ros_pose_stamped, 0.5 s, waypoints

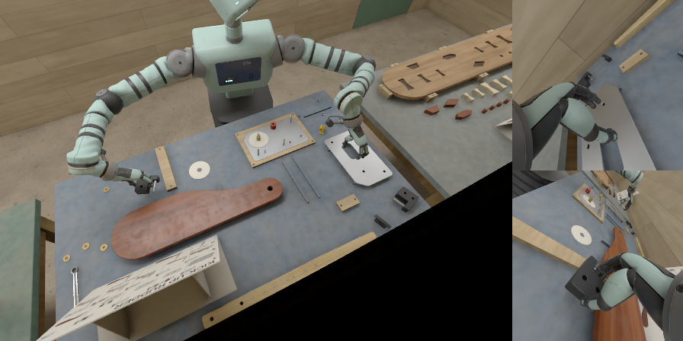R 515 -431 83, 0 -1 -100, 14 99 -1, 40, tips 12 13 104, 18 65 106, 4 65 105. L 540 366 89, 0 0 -100, -88 -48 0, 55, tips 13 -5 105, 18 -73 106, 3 -73 106. Base. Camera 1002 -81 845, -51 8 -85, 19 98 -3
right_pose: {position: {x: 0.5152, y: -0.4313, z: 0.0828}, orientation: {x: -0.068, y: -0.998, z: 0.003, w: 0.000}}
right_gripper: {position: 0.0396}
right_thumb: {thumb_x: 0.0124, thumb_y: 0.0127, thumb_z: 0.1044}
right_index: {index_x: 0.0180, index_y: 0.0645, index_z: 0.1055}
right_middle: {middle_x: 0.0037, middle_y: 0.0653, middle_z: 0.1055}
left_pose: {position: {x: 0.5401, y: 0.3660, z: 0.0893}, orientation: {x: 0.860, y: -0.511, z: -0.001, w: 0.000}}
left_gripper: {position: 0.0550}
left_thumb: {thumb_x: 0.0127, thumb_y: -0.0052, thumb_z: 0.1046}
left_index: {index_x: 0.0176, index_y: -0.0728, index_z: 0.1056}
left_middle: {middle_x: 0.0031, middle_y: -0.0728, middle_z: 0.1055}
base: {forward: 0.0000, left: 0.0000, turn_left: 0.000}

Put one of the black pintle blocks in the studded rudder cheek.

right_pose: {position: {x: 0.5147, y: -0.4318, z: 0.0833}, orientation: {x: -0.068, y: -0.998, z: 0.001, w: 0.000}}
right_gripper: {position: 0.0251}
right_thumb: {thumb_x: 0.0143, thumb_y: 0.0340, thumb_z: 0.0996}
right_index: {index_x: 0.0168, index_y: 0.0512, index_z: 0.1024}
right_middle: {middle_x: 0.0034, middle_y: 0.0573, middle_z: 0.1031}
left_pose: {position: {x: 0.5396, y: 0.3655, z: 0.0898}, orientation: {x: 0.860, y: -0.511, z: -0.001, w: -0.001}}
left_gripper: {position: 0.0553}
left_thumb: {thumb_x: 0.0126, thumb_y: -0.0050, thumb_z: 0.1045}
left_index: {index_x: 0.0176, index_y: -0.0729, index_z: 0.1051}
left_middle: {middle_x: 0.0034, middle_y: -0.0725, middle_z: 0.1055}
base: {forward: 0.0210, left: 0.0622, turn_left: -0.035}
